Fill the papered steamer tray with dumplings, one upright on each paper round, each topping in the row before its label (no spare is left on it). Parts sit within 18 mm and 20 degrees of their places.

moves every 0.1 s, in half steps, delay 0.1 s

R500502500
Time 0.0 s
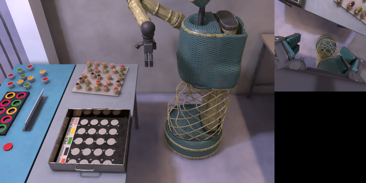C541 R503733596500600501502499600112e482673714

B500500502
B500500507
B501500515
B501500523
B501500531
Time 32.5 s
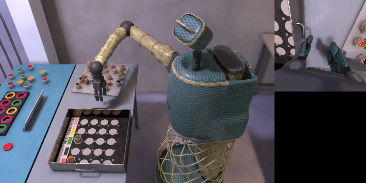C541 R423787584500600499529501596055e472722693

R547504608501512498500
R547504608501512498500
R546504605501510498500
R547504608501508498500
R547506608503506500500
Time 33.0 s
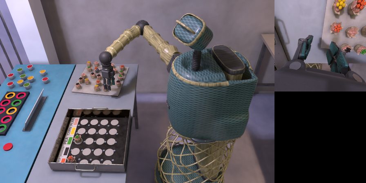C541 R435787612500600499538501593055e502733712

R547512608503506500500
R544520601
R532528578501502498500
R521530550
R509522523
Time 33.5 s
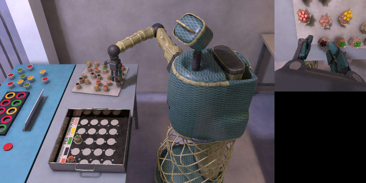C541 R445792635500600499540501591055e528745721

R506510508
hold
R500502500
R497502497
hold
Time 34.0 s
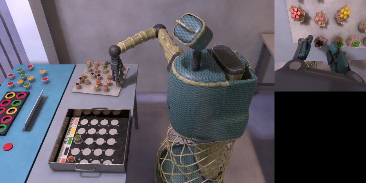C541 R445793636500600500540500591055e529745721

R501516498500504500500
R501542498500512500500
R500558500500514500500
R498552499
R500536500
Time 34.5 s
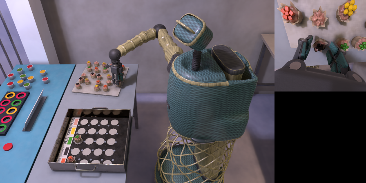C541 R445804636501600500547500588055e529746721

R501520498
R501512498
hold
hold
R500500500500500500485
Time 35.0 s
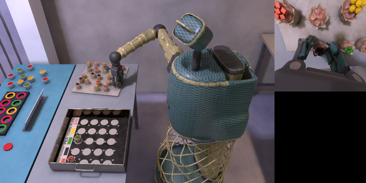C541 R445806636500600500547500588055e529746721

hold
hold
hold
R501502498500500500497
hold
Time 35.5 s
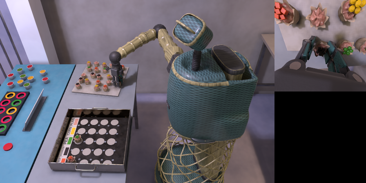C541 R445806636500600500547500588038e530746721

R500502497500500500496
hold
hold
hold
R500478500
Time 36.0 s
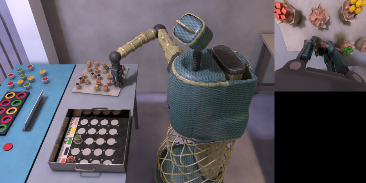C541 R445806636501600500547500588035e529746721

R500452497
R497428487
R490418471
R480430442500498500500
R469450415
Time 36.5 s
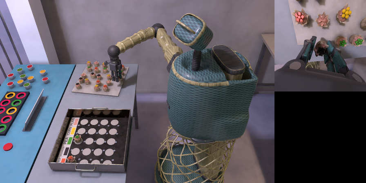C541 R442787627500600500546500589035e522742719

R462472397500496500500
R461488393500494500500e383450457
R461498393500492500500
R459502392500492500500
R459502392500490500500
